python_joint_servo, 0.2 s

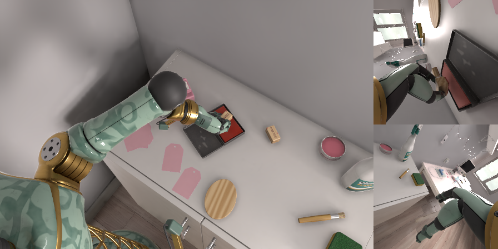R joints 139 2 62 100 98 62 -88, 402 29 229, 0 0 -100, 100 0 0, 81, tips 13 -10 103, 18 89 104, 3 90 105. L joints 115 33 -40 115 -41 74 -43, 346 450 49, 40 64 -66, -85 53 0, 9, tips 12 -24 104, 14 -55 105, 5 -37 53. Torso joints 672. Camera 378 7 922, -13 42 -90, 98 19 -6
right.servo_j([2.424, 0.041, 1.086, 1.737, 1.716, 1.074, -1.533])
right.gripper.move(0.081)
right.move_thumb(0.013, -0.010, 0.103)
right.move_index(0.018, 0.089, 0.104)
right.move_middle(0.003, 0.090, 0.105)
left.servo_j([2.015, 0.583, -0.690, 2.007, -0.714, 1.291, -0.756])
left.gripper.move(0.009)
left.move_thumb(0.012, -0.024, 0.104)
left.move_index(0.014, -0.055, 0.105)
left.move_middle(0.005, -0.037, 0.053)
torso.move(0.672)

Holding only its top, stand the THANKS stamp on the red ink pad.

right.servo_j([2.425, 0.043, 1.085, 1.740, 1.715, 1.073, -1.532])
left.servo_j([2.014, 0.582, -0.688, 2.008, -0.713, 1.289, -0.756])
left.gripper.move(0.000)
left.move_thumb(0.014, -0.040, 0.099)
left.move_index(0.016, -0.038, 0.100)
left.move_middle(0.005, -0.038, 0.053)
